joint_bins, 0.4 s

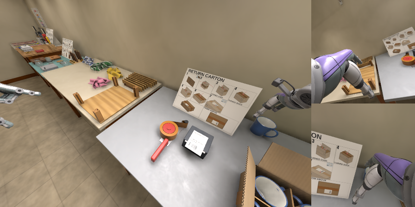R joints 98 75 -75 100 52 -65 83, 564 -424 1002, 21 18 -96, 69 -72 1, 72, tips 15 -12 123, 15 106 124, 6 44 74, -10 40 66. L joints 103 126 -78 116 145 -42 -46, 339 444 1122, 35 -28 -89, -87 24 -42, 66, tips 15 9 124, 15 -100 126, 6 -43 74, -10 -40 66. Torso joints 447. Base. Head 7 41. Camera 163 11 1339, 75 10 -66, 13 -99 0

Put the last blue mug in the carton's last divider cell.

124 112 137 58 129 139 126 191 128 128 128 128 128 128 128 128 128 128 128 128 128 128 128 128 128 128 128 175 128 128 128 128 128 128 128 128 128 128 128 128 128 128 128 128 128 128
